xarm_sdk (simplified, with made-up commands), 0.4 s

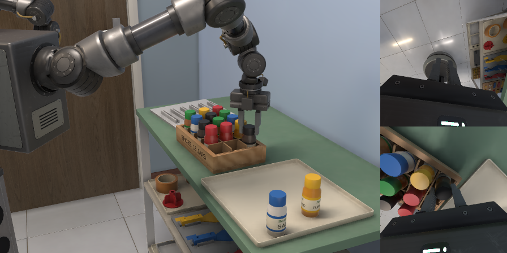R 414 -613 884, 0 0 -100, -2 -100 0, 36. L 526 168 931, 0 0 -100, 19 -98 0, 16. Base. Camera -789 -868 1375, 87 32 -36, 34 -94 -2
right.set_servo_cartesian([413.5, -613.1, 884.0, -180.0, 0.3, -0.9])
right.set_gripper_position(279)
left.set_servo_cartesian([525.9, 168.2, 931.4, 179.8, -0.2, 10.9])
left.set_gripper_position(126)
base.move(0.0, 0.0, 0.0)

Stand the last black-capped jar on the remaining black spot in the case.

right.set_servo_cartesian([413.7, -613.3, 881.8, -179.9, 0.3, -0.9])
right.set_gripper_position(409)
left.set_servo_cartesian([526.4, 167.7, 931.4, 179.9, -0.1, 10.9])
